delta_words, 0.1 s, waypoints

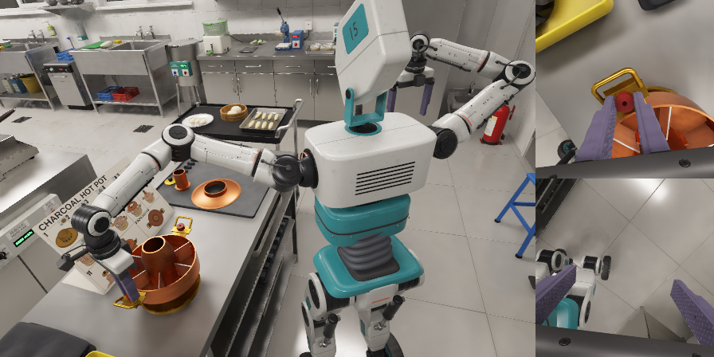R 480 530 1126, 0 100 0, 97 0 24, 128. L -427 705 528, 1 100 0, -81 0 58, 24. Base. Camera 859, -5 57 82, 100 8 0

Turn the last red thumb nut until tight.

R right 0 L left 1 up 1 cw 38 close 24 B499500500
